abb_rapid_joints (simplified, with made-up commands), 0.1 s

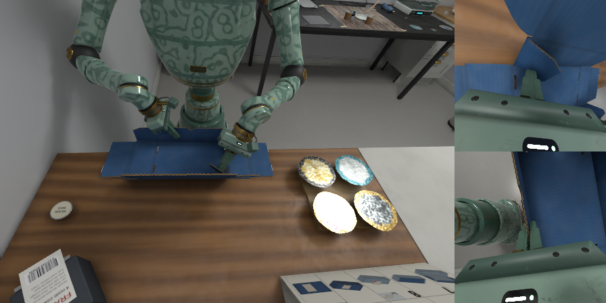R joints 28 31 -50 110 83 -93 -13, 358 -65 847, -3 46 -89, 100 6 0, 3. L joints 23 25 -38 100 56 -74 56, 483 102 837, 41 -42 -81, -14 -91 40, 0. Torso joints 379. Base. Camera 854 72 1395, -61 7 -79, 0 100 8
T_ROB_R: MoveAbsJ [27.9,30.7,-50.2,109.6,82.8,-93.2,-12.8], v10, fine, tool0;
T_ROB_R: g_MoveTo 2.5;
T_ROB_L: MoveAbsJ [22.8,24.9,-37.6,99.8,55.5,-73.7,55.7], v10, fine, tool0;
T_ROB_L: g_MoveTo 0.0;
Set_torso [379.5];
Set_base [0.0,0.0,0.0];

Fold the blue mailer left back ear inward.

T_ROB_R: MoveAbsJ [28.2,30.5,-50.5,109.4,83.0,-93.6,-12.6], v20, fine, tool0;
T_ROB_R: g_MoveTo 0.0;
T_ROB_L: MoveAbsJ [23.7,25.8,-37.1,103.8,56.8,-83.0,63.6], v200, fine, tool0;
T_ROB_L: g_MoveTo 0.3;
Set_base [0.0,-0.1,0.0];
